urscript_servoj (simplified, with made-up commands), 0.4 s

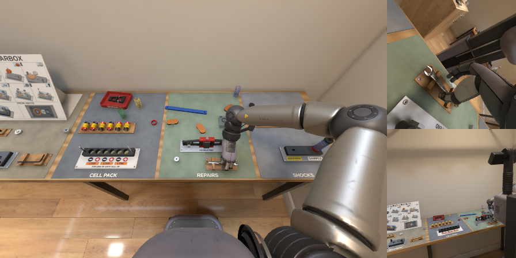R joints 106 41 46 102 133 75 38, 358 -129 35, 0 15 -99, -100 4 1, 35, tips 12 15 105, 20 63 105, 5 63 105, -8 34 55. Torso joints 779. Base. Head 0 56. Camera 122 -2 618, 56 0 -83, 0 -100 0
servoj([1.8540, 0.7187, 0.8050, 1.7879, 2.3187, 1.3117, 0.6654])
rq_move(144)
set_thumb([0.012, 0.015, 0.105])
set_index([0.020, 0.063, 0.105])
set_middle([0.005, 0.063, 0.105])
set_ring([-0.008, 0.034, 0.055])
set_torso([0.779])
set_base([0.000, 0.000, 0.0000])
set_head([0.0011, 0.9761])

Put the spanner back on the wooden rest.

servoj([2.0316, 0.7904, 0.8218, 1.8956, 2.3216, 1.4430, 0.6767])
rq_move(143)
set_thumb([0.013, 0.015, 0.104])
set_base([0.000, 0.000, -0.0001])
set_head([-0.0004, 0.9737])
